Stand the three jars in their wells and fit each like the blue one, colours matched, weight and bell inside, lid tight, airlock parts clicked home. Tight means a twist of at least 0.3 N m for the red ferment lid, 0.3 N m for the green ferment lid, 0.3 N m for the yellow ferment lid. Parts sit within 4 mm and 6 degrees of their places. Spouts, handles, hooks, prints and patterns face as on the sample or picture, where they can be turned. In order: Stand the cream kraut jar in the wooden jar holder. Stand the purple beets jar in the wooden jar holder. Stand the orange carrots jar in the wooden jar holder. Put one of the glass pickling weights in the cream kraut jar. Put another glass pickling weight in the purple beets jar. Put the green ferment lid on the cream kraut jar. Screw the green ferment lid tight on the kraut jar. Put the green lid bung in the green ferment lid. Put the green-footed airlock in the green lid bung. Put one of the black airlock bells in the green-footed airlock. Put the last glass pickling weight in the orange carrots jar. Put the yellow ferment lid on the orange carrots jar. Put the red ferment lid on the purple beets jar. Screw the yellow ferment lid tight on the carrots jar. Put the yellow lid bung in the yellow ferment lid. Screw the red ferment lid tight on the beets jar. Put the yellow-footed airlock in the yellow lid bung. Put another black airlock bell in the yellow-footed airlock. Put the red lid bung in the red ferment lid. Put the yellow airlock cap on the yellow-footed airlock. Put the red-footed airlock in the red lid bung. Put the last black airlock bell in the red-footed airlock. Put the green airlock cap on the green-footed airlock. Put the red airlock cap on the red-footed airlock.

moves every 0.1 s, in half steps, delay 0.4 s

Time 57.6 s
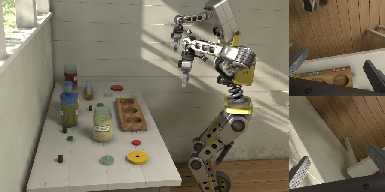C520 R564613820500600500477500403110e634551834 L560621647500600500477500403110e617573603

hold
R500496500 L500496500
R500482500e500482500 L500482500e500482500
R500466500e500464500 L500466500e500464500
R500452500e500454500 L500452500e500454500
R500446500e501454498 L500446500e498454501
R500448500e501456498 L500450500e498456501
R500458500e500458500 L500460500e500458500
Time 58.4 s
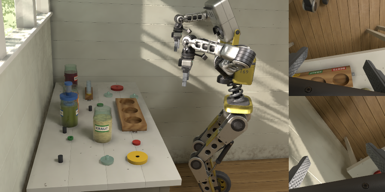C520 R564609820500600500477500403110e634547834 L560617647500600500477500403110e617569603

R500460500e500458500 L500458500e500458500
R500460500e500458500 L500458500e500458500
R500466500e499460502 L500466500e500460500
R500480500e499470502 L500480500e499468498
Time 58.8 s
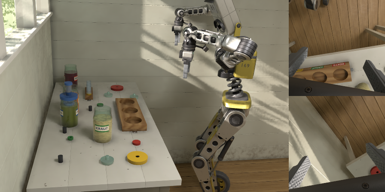C520 R564598820500600500477500403110e635537834 L560606647500600500477500403110e617560603

hold
hold
hold
hold
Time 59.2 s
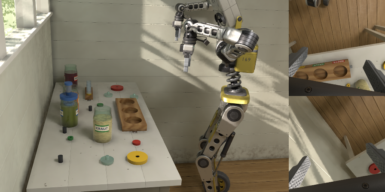C520 R564591820500600500477500403110e634529834 L560599647500600500477500403110e617551603

hold
B500500502
L500500500 B500500510
B500500521
B501500532
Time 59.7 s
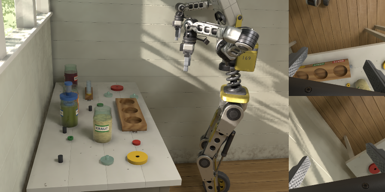C520 R564591820500600500477500403110e634529834 L560599647500600500477500403110e617551603

R499500498 L501500498 B501500542
R498500499 B501500552
B500500560
R499498498 B501500567
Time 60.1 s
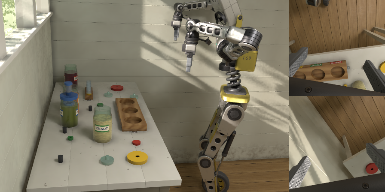C520 R559591816500600500483500402110e628529833 L564599642500600500483500402110e623551602

B501500572
B501500577
L502500499 B501500580
B501500581
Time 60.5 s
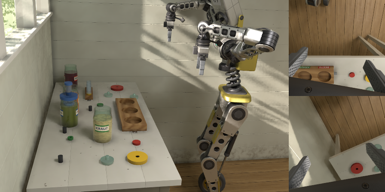C520 R543591800500600500500500400110e609529829 L579599630500600500500500400110e644551601

B501500580
B501500577
R500500500 B501500574
B501500569
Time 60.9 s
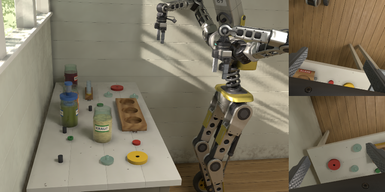C520 R527591775500600500523500403110e584529819 L602599618500600500523500403110e673551605

B501500562
L498500501 B501500554
B501500545
B500500536
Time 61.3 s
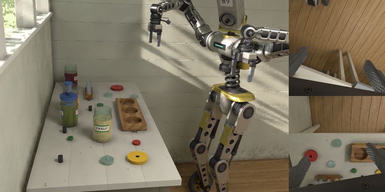C520 R518591749500600500544500410110e564529804 L626599612500600500544500410110e698551615

R501500502 B500500525
B500500514
R499500504 L498500501 B502500503
B509500494
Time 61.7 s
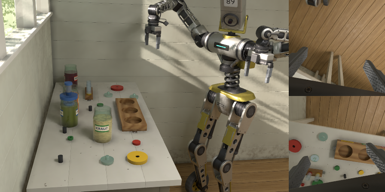C520 R515591731500600500556500417110e553529793 L641599611500600500556500417110e712551624

L498500499 B519500487
R497502497 B529500481
B539499475
B547499469
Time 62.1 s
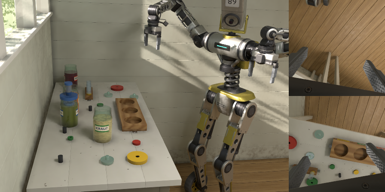C520 R515591729500600500558500418110e551529791 L642599611500600500558500418110e712551624

R498502501 L496500501 B555498464
B561498460
B565497457
R498500501 B567497455
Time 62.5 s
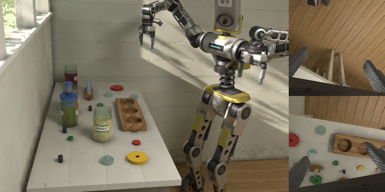C520 R503591729500600500552500414110e543529788 L621599602500600500552500414110e692551611

B569497454
R501500502 B569497454
B566497456
B562498459
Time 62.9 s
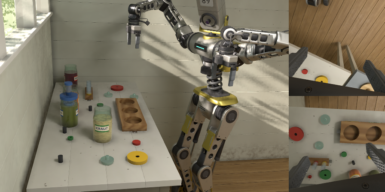C520 R481591732500600500541500409110e529529786 L582599591500600500541500409110e654551590

B557498462
B551498466
R500500500 B543499471
B534500477
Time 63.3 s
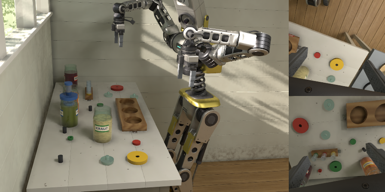C520 R459591738500600500528500404110e514529785 L541599585500600500528500404110e612551574

B524500484
R501498498 L504500499 B514500491
R502498499
hold
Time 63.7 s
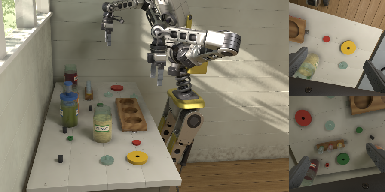C520 R445591743500600500519500402110e504529785 L513599583500600500520500402110e583551567

hold
hold
hold
hold
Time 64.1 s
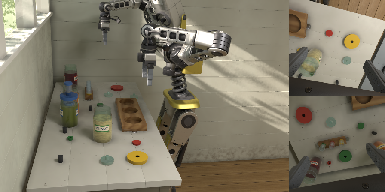C520 R443591744500600500518500402110e502529785 L508599583500600500518500402110e578551566

hold
hold
R499500504500502500500
R501498510498506501500
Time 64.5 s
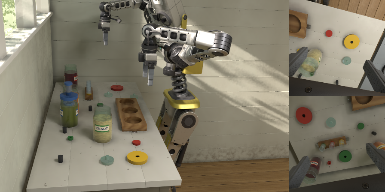C520 R443591744500600500518500402110e502529785 L508599583500600500518500402110e578551566

R500494516499512502500
R500494525499518502500
R501494533497524503500
R503492541495528503500
R506492546495534503500
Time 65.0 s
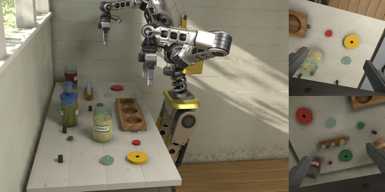C520 R443591746499600499513499401110e503529786 L508599583500600500518500402110e578551566

R507494550493538504500
R508498552491542505500
R510502553488544503500
R512506553488546501500
